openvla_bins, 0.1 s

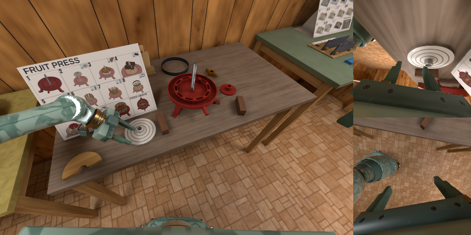R 375 -27 300, -1 60 80, 72 -55 42, 110. L -187 70 565, 64 47 61, 2 -80 60, 54. Base. Camera 546, 0 -60 -80

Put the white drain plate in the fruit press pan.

128 128 128 128 128 128 255 130 124 129 128 128 128 125 128 128 128
